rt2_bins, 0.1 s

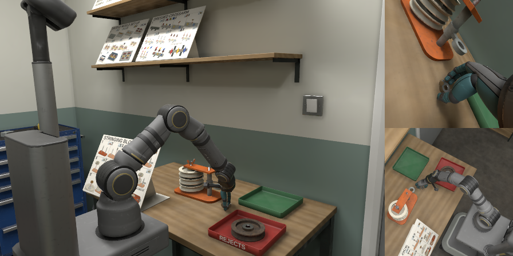R 551 -41 13, 0 0 -100, 87 49 0, 33, tips 12 16 105, 18 62 106, 3 62 106. Base. Camera -411 -765 574, 71 68 -18, 68 -73 -2

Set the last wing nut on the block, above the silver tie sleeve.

0 128 128 128 128 128 128 193 128 128 128 128 128 128 128 128 128 128 128 128
